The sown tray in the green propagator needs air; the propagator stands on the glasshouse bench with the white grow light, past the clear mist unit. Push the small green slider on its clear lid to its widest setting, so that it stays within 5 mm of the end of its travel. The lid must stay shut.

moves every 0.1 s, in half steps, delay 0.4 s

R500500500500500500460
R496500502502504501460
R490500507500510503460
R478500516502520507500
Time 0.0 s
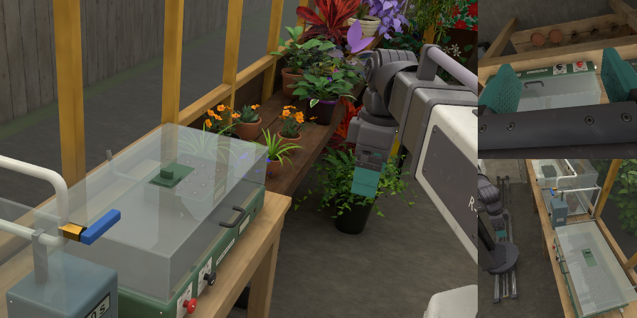C526 R564607461500600500464500407094e565558436

R465500526504530511460
R453498535506542515460
R441498543505554519460
R432496549502562524460
R426494554499566527460
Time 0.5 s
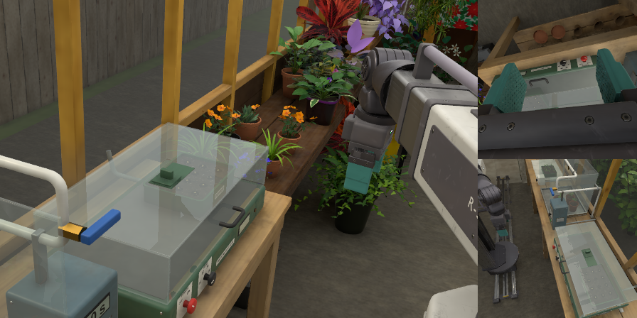C526 R561607463497600501455500411079e564558437

R423492554498568529460
R426490554497568530462
R423488554493568532500
R423486554489568534500
R423484554486566535500
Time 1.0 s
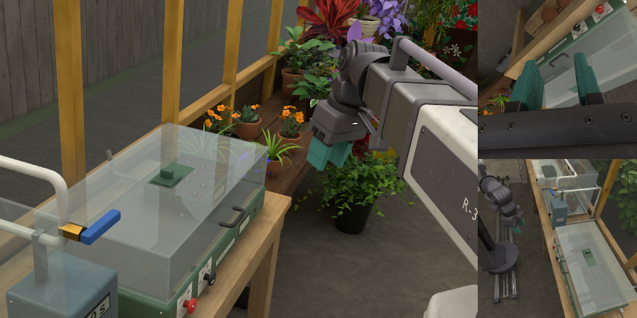C526 R546606473483598508421491439038e557558444

R426482554483564535500
R427480552480564535500
R427480552476564537500
R427478552475562539500
R427478552472560539500
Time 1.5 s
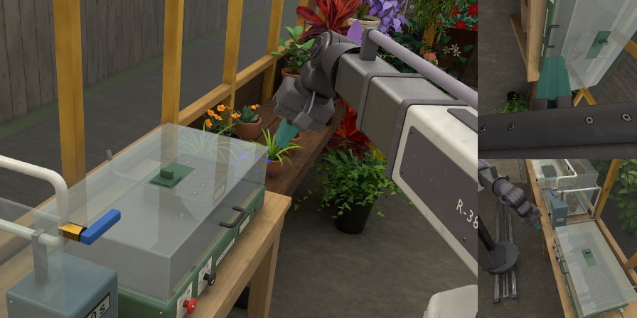C526 R525603488463591517407462501000e549558454

R428476551469558540500
R427474552467558540500
R430474552464556540500
R430474552461554541500
R429472549461552541500
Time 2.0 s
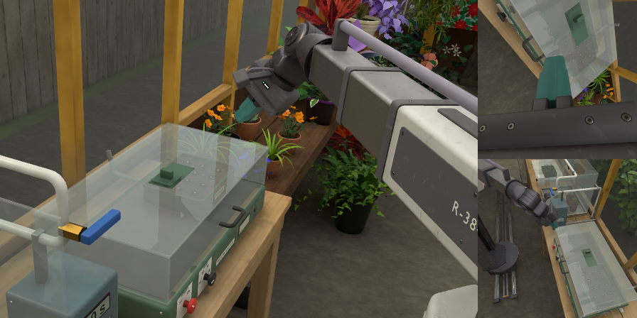C526 R507598501446581522439444556000e540558465

R431472548459548539500
R435474546459544539500
R439474546459542537500
R445476541462538534500
R453478535468530528500
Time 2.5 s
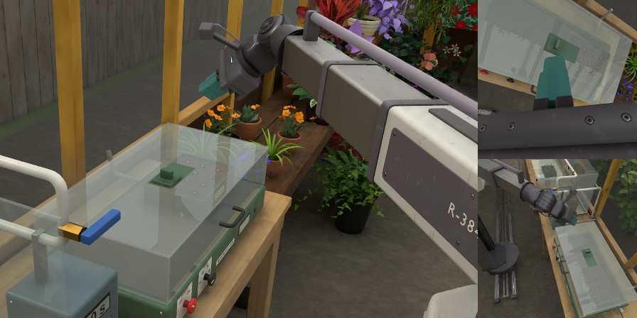C526 R488591514432568527493458590000e529558476

R465484526476522522500
R478490516483514515500
R487494507491508508500
hold
hold
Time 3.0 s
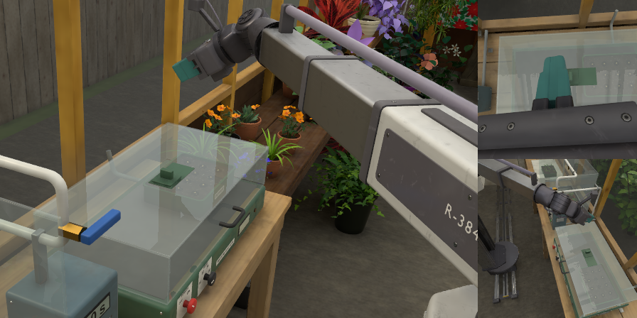C526 R474586524423557530531493595000e520558485

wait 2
R502506501e503506500
R500514500e503516500
R500526500e500528500
R500538500e500536500
R500548500e500544500
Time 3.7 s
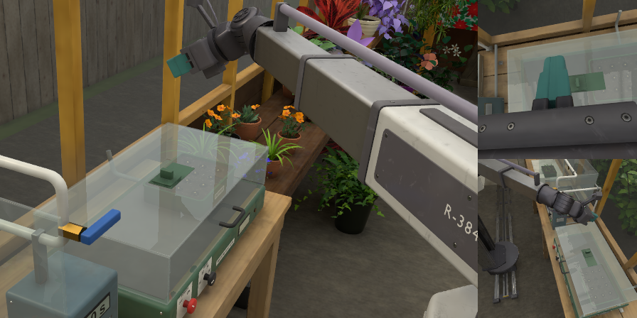C526 R472585526422555530536500593000e518558487

R500556500e499548502
R500560500e496546502
R500558500e497548500
R500554500e500546500
R500554500e500548500
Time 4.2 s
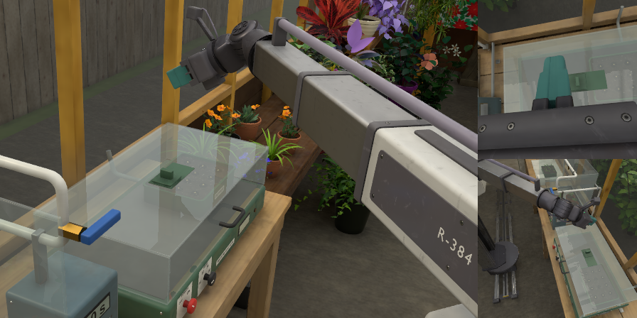C526 R472592526422555530536500593000e518565487

R500554500e500546500
R500554500e500546500
R500554500e500548500
R500552500e500546500
R500556500e500548500
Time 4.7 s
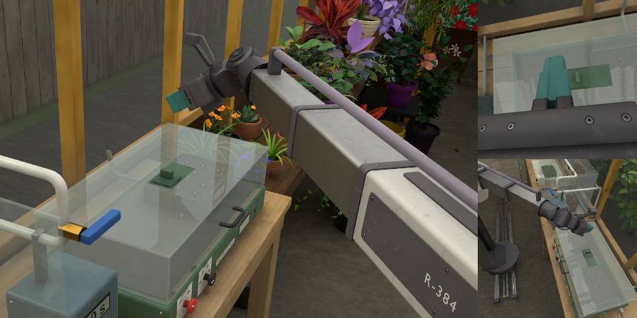C526 R472605526423556530536500593000e518578488

R500554500e500548500
R500552500e500546500
R500552500e500546500
R500552500e500546500
R500554500e500546500
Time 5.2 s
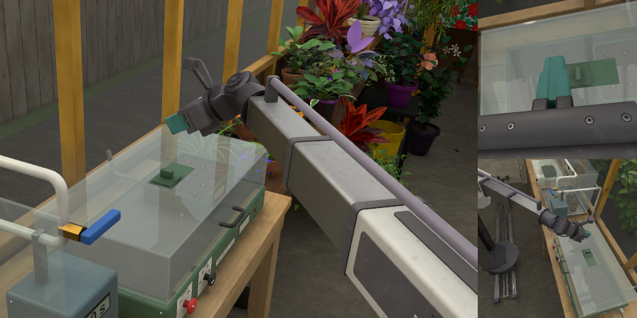C526 R472618526423556530536500593000e518590487

R500556500e500548500
R500554500e500546500
R500550500e500546500
R500542500e504546498
R500530500e504536498
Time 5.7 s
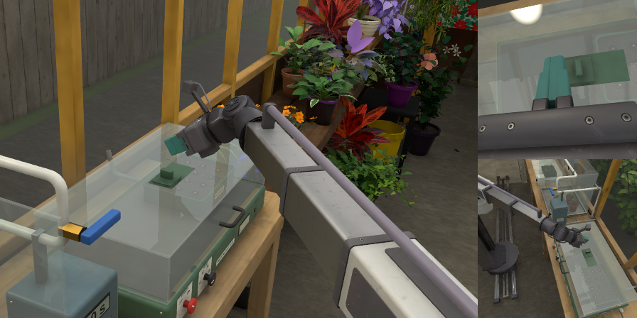C526 R472630526423556530536500593000e518603487

R500516500e503520500
hold
hold
hold
hold
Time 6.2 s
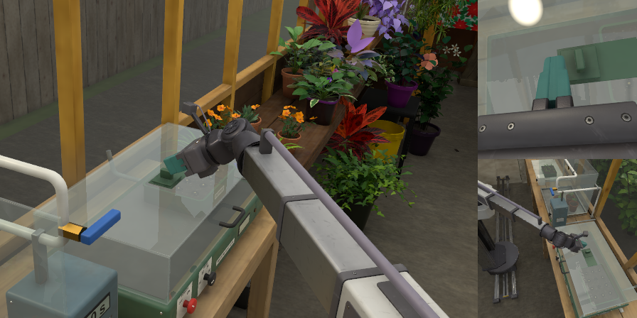C526 R472641526422555530536500593000e518615487

R497504500498500499500
R493508502498502496500
R486514505496502492500
R481518505496500489500
R479522511494500485500
R481524515494500485500
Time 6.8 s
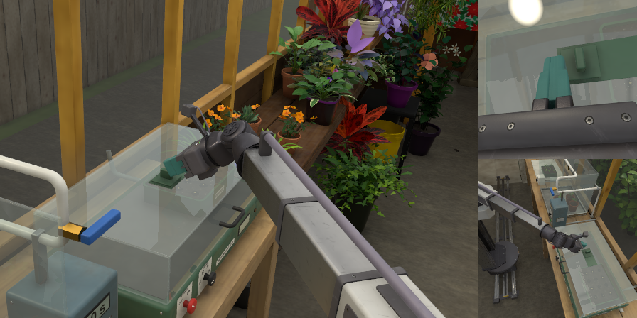C526 R472642526422555530536500593000e518615487

R490518523496500489500
R500510530498500493500
R509504535
R513502535500500497500
R513500535
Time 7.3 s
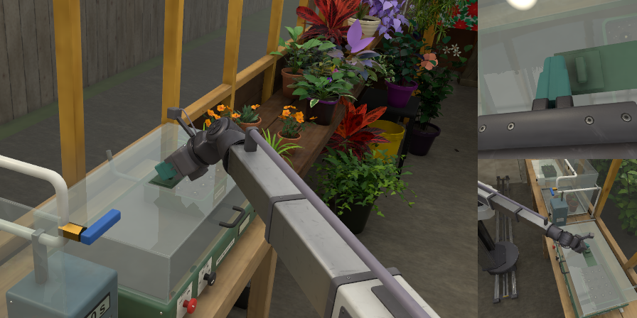C526 R467647529429565528537501593000e511615491

R514500534
R513500533
R512500530
R510500523
R506500515
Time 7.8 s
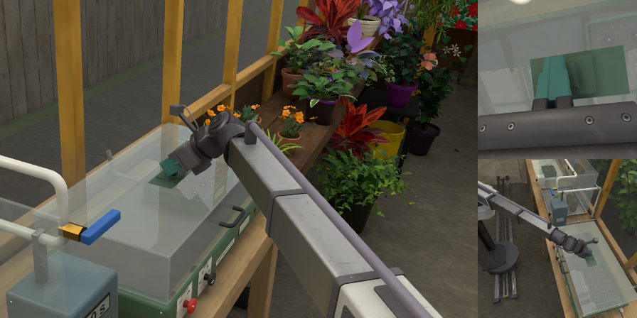C526 R469648537431567527537500593000e511615499

hold
hold
R501498498503500502500
R505492494504500505500
R513482487506500512500
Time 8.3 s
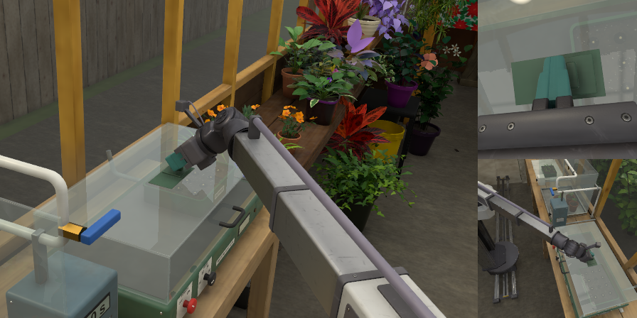C526 R472648543431567527537500593000e513615506

R522474481507500518540
R536470477509500522540
R548468474509500522540
R558470471509500522540
R562472472507500518540
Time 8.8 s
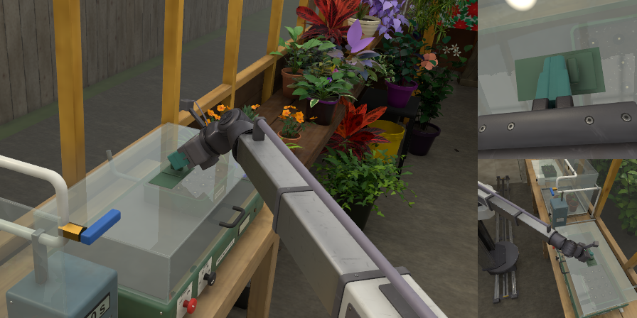C526 R473645541427562529537500593000e515615504

R558478477505500514540
R550484481503500510540
R537492485502500507540
R522496491502500504540
R510498497502500501540
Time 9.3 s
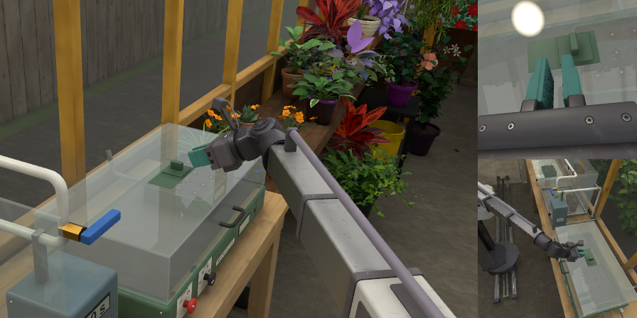C526 R486638534418547533537500593018e531615495

R503500500500500500540
R500500500498500499535
hold
hold
hold
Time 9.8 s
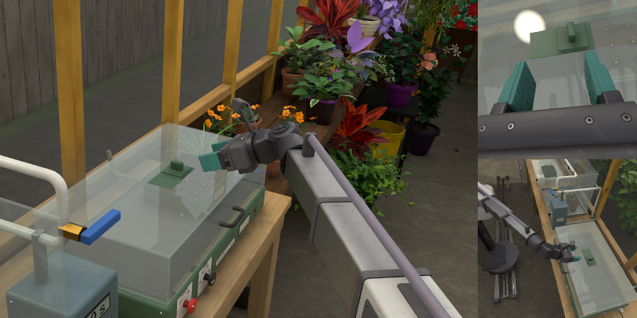C526 R493636532416543534537500593063e539615491

hold
hold
hold
hold
hold
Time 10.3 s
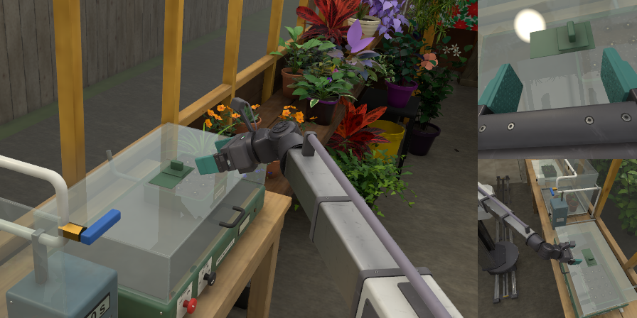C526 R493636532416544533537500593094e539615491

hold
hold
hold
hold
hold
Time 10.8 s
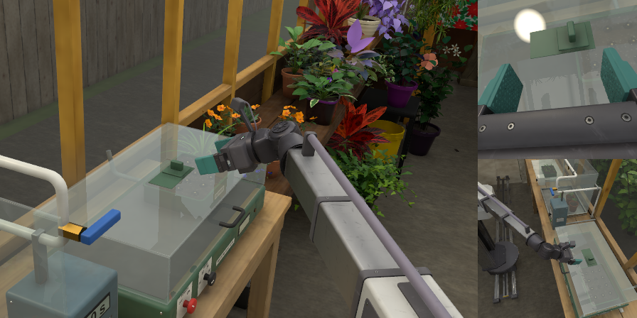C526 R493636532416544533537500593094e539615491

hold
hold
hold
hold
hold
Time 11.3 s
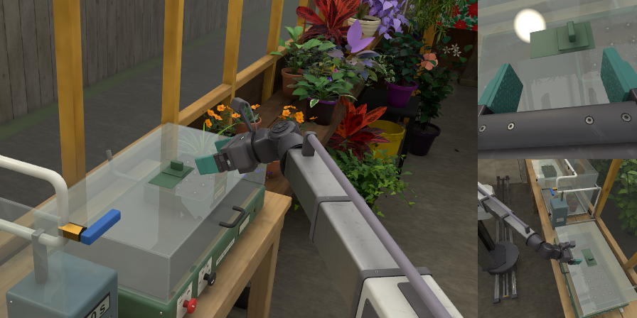C526 R493636532416544533537500593094e539615491

done
